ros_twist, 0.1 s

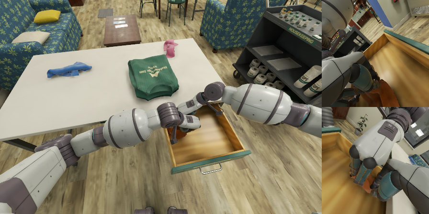R 579 -128 766, 16 6 -99, -20 98 3, 0, tips 20 41 154, 29 59 153, 7 62 153. L 496 -145 769, 17 1 -98, -20 98 -2, 0, tips 20 -43 155, 29 -62 154, 6 -61 155. Base. Head 0 55. Camera 192 0 1424, 57 0 -82, 0 -100 0

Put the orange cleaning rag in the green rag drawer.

right_twist: {linear: {x: 0.025, y: -0.116, z: -0.061}, angular: {x: 0.00, y: 0.00, z: 0.00}}
right_gripper: {position: 0.000}
right_thumb: {thumb_x: 0.000, thumb_y: 0.000, thumb_z: 0.000}
right_index: {index_x: 0.000, index_y: 0.000, index_z: 0.000}
right_middle: {middle_x: 0.000, middle_y: 0.000, middle_z: 0.000}
left_twist: {linear: {x: 0.024, y: -0.115, z: -0.061}, angular: {x: 0.00, y: 0.00, z: 0.00}}
left_gripper: {position: 0.000}
left_thumb: {thumb_x: 0.000, thumb_y: 0.000, thumb_z: 0.000}
left_index: {index_x: 0.000, index_y: 0.000, index_z: 0.000}
left_middle: {middle_x: 0.000, middle_y: 0.000, middle_z: 0.000}
cmd_vel: {linear: {x: 0.000, y: 0.000}, angular: {z: 0.00}}
head: {pan: 0.00, tilt: 0.00}
